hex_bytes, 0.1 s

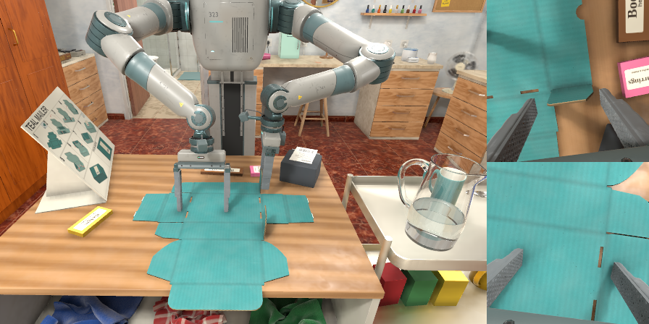R -113 529 714, 0 96 -28, -100 0 1, 124. L 72 498 831, -8 100 0, 1 0 100, 88. Base. Camera 547, 0 47 88, 100 -1 0

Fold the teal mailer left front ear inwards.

80180580180080080007D7FF7EA800800800800500800800800
